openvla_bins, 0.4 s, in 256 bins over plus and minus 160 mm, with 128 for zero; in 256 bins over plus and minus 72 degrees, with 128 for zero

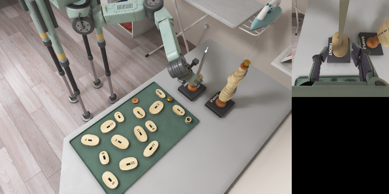R 249 -94 1051, 47 11 87, 67 60 -44, 66. Base. Camera 937, 4 -56 -83

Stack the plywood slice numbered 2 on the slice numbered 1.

73 157 99 128 144 152 219 128 128 128
